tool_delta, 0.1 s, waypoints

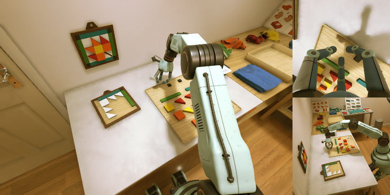R 94 594 642, -22 97 -12, 85 25 46, 28, tips 0 -22 146, 19 11 147, -19 11 147. Base. Camera 664, 0 77 64, 100 0 0

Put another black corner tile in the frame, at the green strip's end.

R484564507499500503499t500500500i499500500m500500500 B501500500
